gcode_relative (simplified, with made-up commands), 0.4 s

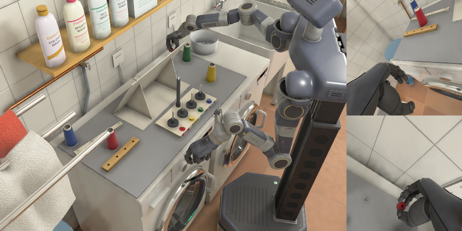R 640 -520 84, 0 0 -100, 88 -48 0, 12, tips 15 32 124, 24 59 125, 6 59 125, -10 40 60, -21 40 54. L 390 283 111, 0 0 -100, -94 -34 0, 51, tips 15 -14 124, 24 -80 125, 7 -80 125, -10 -40 66, -21 -39 60. Base. Camera 339 1181 1229, 12 -71 -70, -98 -17 0

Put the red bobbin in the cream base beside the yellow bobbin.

T1 G91 G1 X-53.5 Y58.9 Z62.1 A0.0 B0.1 C-8.5 S0.0
T1 M100 (ring) 0.2 1.7 -2.5
T1 M100 (little) -1.0 0.8 -2.2
T2 G91 G1 X0.0 Y0.0 Z0.0 A0.0 B0.0 C0.0 S50.3
